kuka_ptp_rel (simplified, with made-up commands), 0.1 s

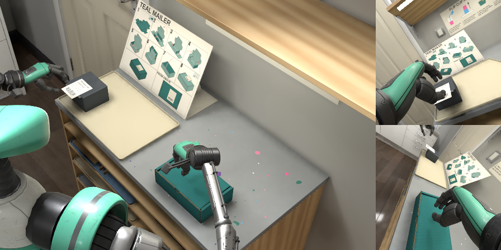R joints 25 65 -23 116 77 -55 -13, 476 -220 950, 10 10 -99, 71 69 14, 16, tips 15 31 124, 21 61 125, 4 63 125, -13 63 122, -28 65 109. L joints 41 57 -34 78 117 -30 -49, 644 312 981, 45 -40 -80, -74 33 -59, 31, tips 15 -24 124, 24 -70 125, 6 -70 125, -10 -40 66, -22 -39 59. Torso joints 285. Base. Camera -416 -594 2083, 66 26 -70, 38 -93 1

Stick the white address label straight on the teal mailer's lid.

R: GRIP(8.2)
L: PTP_REL {A1 -1.87, A2 -3.95, A3 4.49, A4 -5.02, A5 3.48, A6 -3.36, A7 -8.88}
L: GRIP(33.8)
